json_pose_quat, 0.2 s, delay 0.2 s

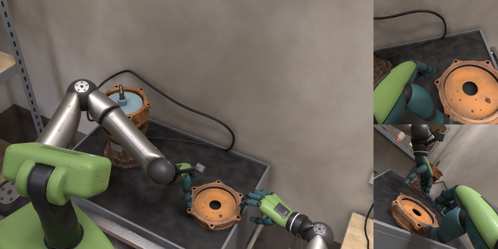R 559 -121 89, -5 70 -71, -6 71 71, 38, tips 15 20 124, 21 73 125, 4 73 125, -12 74 122, -28 76 109. L 498 61 86, 17 -27 -95, -79 -62 3, 96, tips 15 12 123, 21 -106 124, 4 -107 125, -13 -107 122, -27 -103 103. Camera -129 -533 1124, 53 53 -66, 71 -71 1
{"right": {"position": [0.559, -0.121, 0.089], "rotation": [0.014, 0.036, -0.923, -0.382], "gripper": 0.038, "thumb": [0.015, 0.020, 0.124], "index": [0.021, 0.073, 0.125], "middle": [0.004, 0.073, 0.125], "ring": [-0.012, 0.074, 0.122], "little": [-0.028, 0.076, 0.109]}, "left": {"position": [0.498, 0.061, 0.086], "rotation": [0.084, 0.889, -0.430, 0.135], "gripper": 0.096, "thumb": [0.015, 0.012, 0.123], "index": [0.021, -0.106, 0.124], "middle": [0.004, -0.107, 0.125], "ring": [-0.013, -0.107, 0.122], "little": [-0.027, -0.103, 0.103]}}

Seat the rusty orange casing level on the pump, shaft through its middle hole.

{"right": {"position": [0.557, -0.120, 0.082], "rotation": [0.014, 0.036, -0.924, -0.380], "thumb": [0.015, 0.021, 0.124], "index": [0.021, 0.074, 0.125]}, "left": {"position": [0.499, 0.060, 0.079], "rotation": [0.084, 0.889, -0.429, 0.136], "index": [0.021, -0.106, 0.125], "ring": [-0.012, -0.106, 0.122], "little": [-0.028, -0.105, 0.102]}}
